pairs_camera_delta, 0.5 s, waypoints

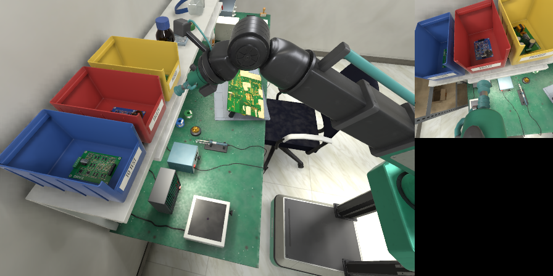R -69 -111 445, -73 25 64, 20 -81 55, 40. Camera 927, -1 -56 -83

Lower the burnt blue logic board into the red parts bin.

position x=+48 y=+7 z=-6 rotation rx=+0.7 ry=-4.1 rz=+2.8
